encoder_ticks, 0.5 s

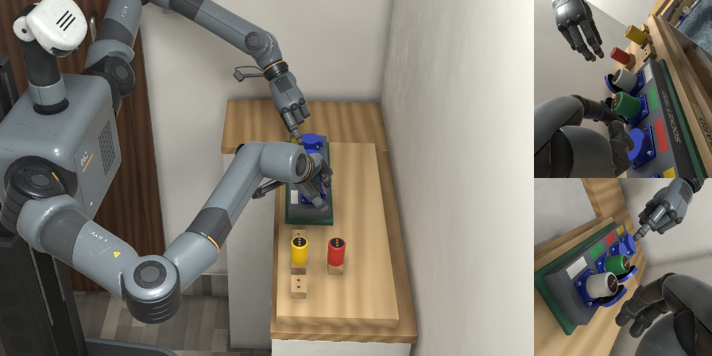R joints 70 46 -58 108 75 -53 -34, 597 62 163, 52 8 -85, -16 99 0, 56, tips 17 10 124, 27 83 124, 6 83 124, -13 41 67. L joints 40 117 -48 121 146 -31 -76, 508 357 127, 39 3 -92, -41 90 -14, 0, tips 35 -77 95, 29 -110 120, 6 -40 64, -13 -38 59. Torso joints 637. Base. Camera 647 -1120 1175, -11 77 -63, 99 15 1
2849,2567,1384,3274,2907,1449,1659,56,17,10,124,27,83,124,6,83,124,-13,41,67,2498,3382,1502,3424,3704,1695,1178,0,35,-77,95,29,-110,120,6,-40,64,-13,-38,59,637,0,0,2048

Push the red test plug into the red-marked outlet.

2783,2652,1420,3251,3004,1471,1501,56,17,10,124,27,83,124,6,83,124,-13,41,67,2508,3424,1401,3487,3821,1832,976,0,36,-77,95,30,-111,120,6,-40,65,-13,-38,60,637,0,0,2048
